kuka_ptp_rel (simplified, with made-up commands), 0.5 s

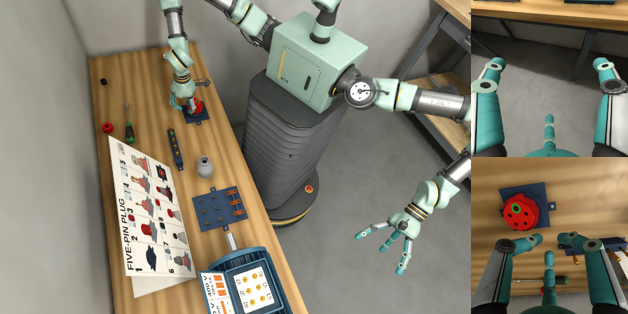R joints -43 137 26 126 120 -59 47, 388 -285 104, 0 0 -100, 89 46 -1, 29, tips 0 -21 146, 20 12 146, -20 11 146. L joints 43 119 -94 122 -65 -13 -91, 296 575 68, 76 3 -65, 24 -94 24, 142, tips 0 82 147, 71 -41 147, -71 -41 147. Torso joints 306. Base. Camera 849 401 992, -42 -36 -84, -72 70 6

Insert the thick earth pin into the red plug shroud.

R: PTP_REL {A1 -7.99, A2 5.56, A3 8.41, A4 -13.53, A5 7.15, A6 -4.82, A7 -8.57}
R: GRIP(3.1)
R: SET_thumb({thumb_x 0.0, thumb_y 7.9, thumb_z -2.7})
R: SET_index({index_x -9.7, index_y -5.5, index_z -4.0})
R: SET_middle({middle_x 9.4, middle_y -5.5, middle_z -4.0})
L: PTP_REL {A1 0.05, A2 0.08, A3 0.00, A4 0.05, A5 -0.06, A6 0.06, A7 0.03}
